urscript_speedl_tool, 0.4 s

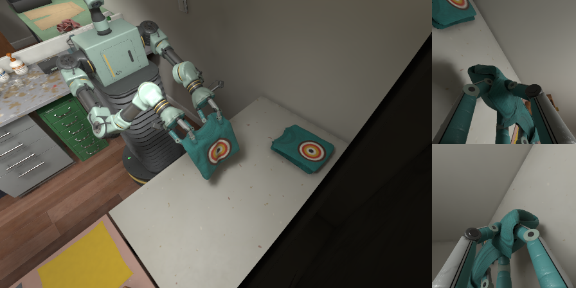R -120 634 516, 65 50 -58, -34 87 37, 3, tips 0 -12 148, 8 4 148, -7 4 148. L -22 631 606, 55 50 -67, 34 -86 -37, 5, tips 0 7 146, 9 -8 145, -8 -10 145. Base. Camera 901, -4 78 62, 100 6 0

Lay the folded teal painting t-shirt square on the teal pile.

speedl(in_tool([0.000, 0.000, 0.000, 0.00, 0.00, 0.00]), a=5) # right
rq_move(168) # right
set_thumb([0.000, 0.000, 0.000]) # right
set_index([0.000, 0.000, 0.000]) # right
set_middle([0.000, 0.000, 0.000]) # right
speedl(in_tool([0.000, 0.000, 0.000, 0.00, 0.00, 0.00]), a=5) # left
rq_move(194) # left
set_thumb([0.000, 0.000, 0.000]) # left
set_index([0.000, 0.000, 0.000]) # left
set_middle([0.000, 0.000, 0.000]) # left
set_base([0.000, 0.000, 0.000])
